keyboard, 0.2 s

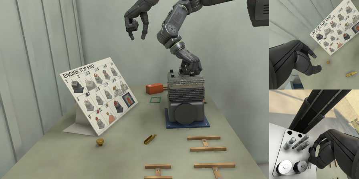R 219 235 962, 0 100 -1, 84 0 -55, 2, tips 15 29 91, 16 50 92, 5 37 53, -8 35 47, -18 35 42. L 6 47 807, 0 100 0, 90 0 -43, 14, tips 12 -21 104, 13 -59 106, 5 -37 62, -8 -33 55, -18 -33 50. Base. Camera 1184, -2 27 96, 100 8 0

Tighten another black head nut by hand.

R> d2 w2 i1 q6 x2 thumb -4 -22 14 index -4 23 17 L> a1 s1 B 0 0 0.1
